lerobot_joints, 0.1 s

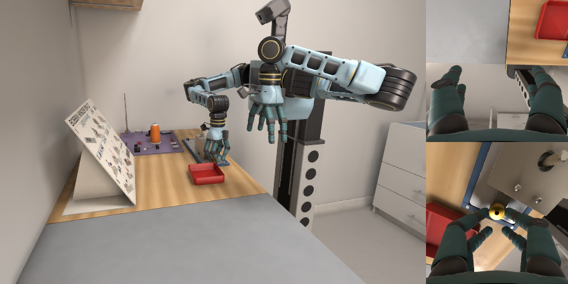R joints 75 10 -95 107 -106 88 70, 321 51 35, 0 0 -100, -88 -47 0, 22, tips 19 -19 131, 19 19 131, -19 16 130, -19 -16 130. L joints 97 103 -75 138 -75 106 -54, 285 361 219, 0 0 -100, 0 -100 0, 112, tips 19 66 131, 19 -66 131, -19 -66 131, -19 66 131. Torso joints 680. Base. Camera 658 1001 406, -30 -91 -29, -95 31 2
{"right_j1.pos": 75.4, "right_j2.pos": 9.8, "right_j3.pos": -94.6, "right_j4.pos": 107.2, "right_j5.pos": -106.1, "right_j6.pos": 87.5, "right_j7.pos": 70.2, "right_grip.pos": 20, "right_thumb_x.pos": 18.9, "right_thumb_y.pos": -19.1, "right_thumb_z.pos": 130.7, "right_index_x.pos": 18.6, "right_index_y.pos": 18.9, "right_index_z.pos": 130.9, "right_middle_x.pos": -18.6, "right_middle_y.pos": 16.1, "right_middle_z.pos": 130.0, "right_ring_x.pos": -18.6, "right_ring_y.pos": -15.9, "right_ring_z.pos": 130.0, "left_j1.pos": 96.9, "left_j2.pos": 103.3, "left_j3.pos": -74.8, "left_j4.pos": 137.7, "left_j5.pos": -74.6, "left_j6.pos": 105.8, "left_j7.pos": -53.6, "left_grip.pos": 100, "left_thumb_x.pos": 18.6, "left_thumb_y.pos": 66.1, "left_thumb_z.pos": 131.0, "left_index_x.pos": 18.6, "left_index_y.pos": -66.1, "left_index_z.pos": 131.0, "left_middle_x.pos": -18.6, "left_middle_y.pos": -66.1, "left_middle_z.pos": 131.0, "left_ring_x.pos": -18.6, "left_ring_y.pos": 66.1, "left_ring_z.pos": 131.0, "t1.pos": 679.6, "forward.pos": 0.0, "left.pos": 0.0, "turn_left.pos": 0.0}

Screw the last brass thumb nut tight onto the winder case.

{"right_j1.pos": 73.1, "right_j2.pos": 9.5, "right_j3.pos": -92.4, "right_j4.pos": 105.0, "right_j5.pos": -107.5, "right_j6.pos": 89.5, "right_j7.pos": 95.9, "right_grip.pos": 6, "right_thumb_x.pos": 18.9, "right_thumb_y.pos": -13.1, "right_thumb_z.pos": 128.6, "right_index_x.pos": 18.6, "right_index_y.pos": 7.9, "right_index_z.pos": 126.9, "right_middle_x.pos": -18.6, "right_middle_y.pos": 7.1, "right_middle_z.pos": 127.0, "right_ring_x.pos": -18.6, "right_ring_y.pos": -6.9, "right_ring_z.pos": 127.0, "left_j1.pos": 96.8, "left_j2.pos": 103.3, "left_j3.pos": -74.8, "left_j4.pos": 137.6, "left_j5.pos": -74.6, "left_j6.pos": 105.8, "left_j7.pos": -53.6, "left_grip.pos": 100, "left_thumb_x.pos": 18.6, "left_thumb_y.pos": 66.1, "left_thumb_z.pos": 131.0, "left_index_x.pos": 18.6, "left_index_y.pos": -66.1, "left_index_z.pos": 131.0, "left_middle_x.pos": -18.6, "left_middle_y.pos": -66.1, "left_middle_z.pos": 131.0, "left_ring_x.pos": -18.6, "left_ring_y.pos": 66.2, "left_ring_z.pos": 131.0, "t1.pos": 679.6, "forward.pos": 0.0, "left.pos": 0.0, "turn_left.pos": 0.0}
